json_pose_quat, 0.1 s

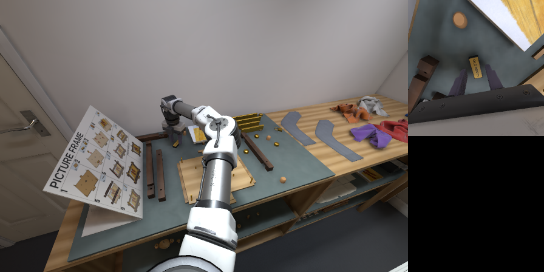R 891 -64 882, -1 -1 -100, -65 -76 1, 42. Base. Camera 251 -25 1430, 74 -23 -64, -30 -96 0
{"arm": {"position": [0.891, -0.064, 0.882], "rotation": [0.005, 0.937, -0.348, -0.004], "gripper": 0.042}, "base": [0.000, 0.000, 0.000]}

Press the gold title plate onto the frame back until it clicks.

{"arm": {"position": [0.891, -0.064, 0.876]}}
